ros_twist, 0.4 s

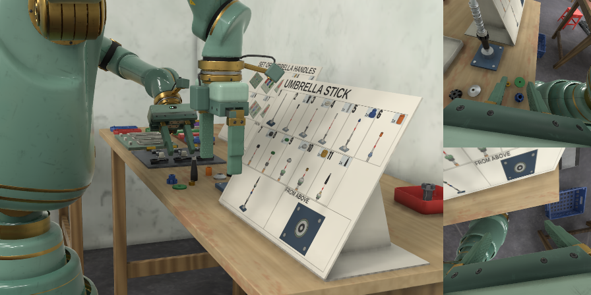R 291 -407 161, 0 0 -100, 0 -100 0, 110. L 369 48 84, 1 -73 -68, -100 0 -1, 41. Base. Camera -28 -1226 353, 36 91 -19, 93 -36 1

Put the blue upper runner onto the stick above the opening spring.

right_twist: {linear: {x: 0.000, y: 0.000, z: 0.000}, angular: {x: 0.00, y: 0.00, z: 0.00}}
right_gripper: {position: 0.110}
left_twist: {linear: {x: -0.038, y: 0.013, z: -0.076}, angular: {x: 0.00, y: 0.00, z: 0.00}}
left_gripper: {position: 0.041}
cmd_vel: {linear: {x: 0.000, y: 0.000}, angular: {z: 0.000}}
